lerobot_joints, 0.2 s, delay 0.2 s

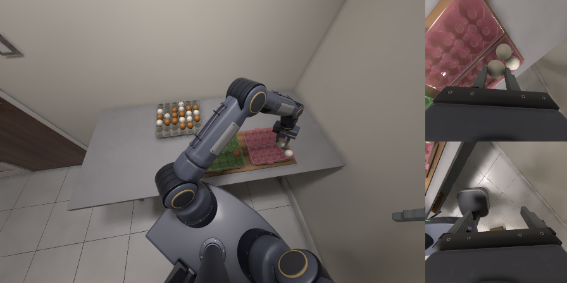R joints 19 -5 0 100 -19 79 -17, 326 -398 1156, 0 0 -100, 0 -100 0, 110. L joints -21 66 -3 63 -5 53 21, 582 -37 907, 0 -22 -97, -2 -97 22, 38. Torso joints 568. Base. Head 35 58. Camera 29 38 1567, 43 30 -85, 57 -82 0
{"right_j1.pos": 19.3, "right_j2.pos": -5.2, "right_j3.pos": -0.3, "right_j4.pos": 99.7, "right_j5.pos": -19.2, "right_j6.pos": 79.2, "right_j7.pos": -17.1, "right_grip.pos": 100, "left_j1.pos": -20.6, "left_j2.pos": 65.7, "left_j3.pos": -3.4, "left_j4.pos": 63.4, "left_j5.pos": -4.5, "left_j6.pos": 53.3, "left_j7.pos": 20.6, "left_grip.pos": 34, "t1.pos": 567.9, "forward.pos": 0.0, "left.pos": 0.0, "turn_left.pos": 0.0, "pan.pos": 35.0, "tilt.pos": 58.0}

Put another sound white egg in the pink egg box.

{"right_j1.pos": 19.3, "right_j2.pos": -5.3, "right_j3.pos": -0.3, "right_j4.pos": 99.8, "right_j5.pos": -19.2, "right_j6.pos": 79.1, "right_j7.pos": -17.1, "right_grip.pos": 100, "left_j1.pos": -18.4, "left_j2.pos": 69.7, "left_j3.pos": -3.0, "left_j4.pos": 63.6, "left_j5.pos": -4.4, "left_j6.pos": 49.0, "left_j7.pos": 18.9, "left_grip.pos": 48, "t1.pos": 568.0, "forward.pos": 0.1, "left.pos": 0.0, "turn_left.pos": 0.0, "pan.pos": 35.0, "tilt.pos": 58.0}
